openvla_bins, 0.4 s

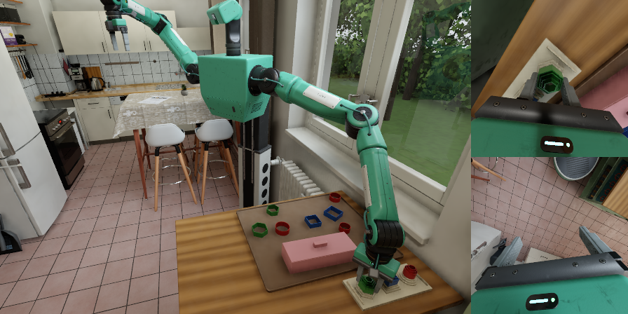R -553 -528 1177, 3 89 45, 75 28 -60, 110. L 417 395 764, 3 89 46, -70 -31 65, 43. Base. Camera 757, -2 -89 -45

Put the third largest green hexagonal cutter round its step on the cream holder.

128 128 128 128 128 128 255 128 131 130 128 128 128 85 128 128 128
